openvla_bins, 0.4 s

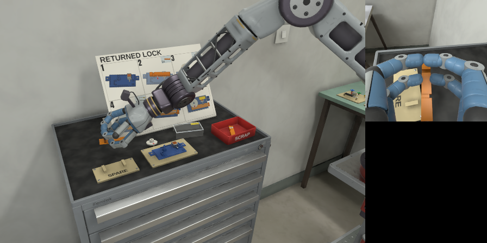R -227 43 796, -86 51 4, -31 -57 77, 0, tips 18 -10 128, 18 4 127, -18 13 131, -18 -13 131. Base. Camera 525, 1 -88 -48

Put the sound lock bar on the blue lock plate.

203 132 137 145 107 126 0 128 128 128 128 128 128 128 128 128 128 128 128 128 128 128
